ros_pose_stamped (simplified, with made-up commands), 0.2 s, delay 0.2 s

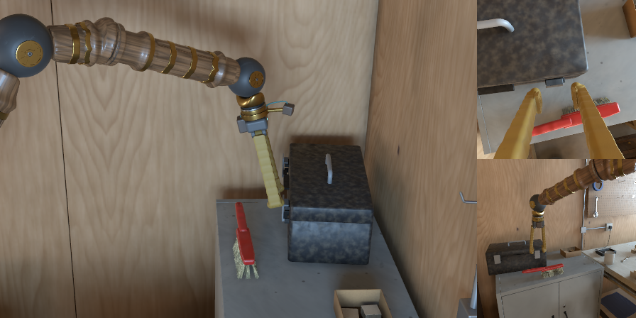R 919 412 164, 25 -3 -97, -10 -99 0, 59. Camera 703 -1391 1089, 6 91 -42, 100 -6 2
pose: {position: {x: 0.9191, y: 0.4119, z: 0.1636}, orientation: {x: 0.990, y: -0.051, z: 0.129, w: 0.006}}
gripper: {position: 0.0587}

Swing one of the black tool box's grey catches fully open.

pose: {position: {x: 0.9304, y: 0.4105, z: 0.1482}, orientation: {x: 0.990, y: -0.054, z: 0.131, w: 0.006}}
gripper: {position: 0.0477}
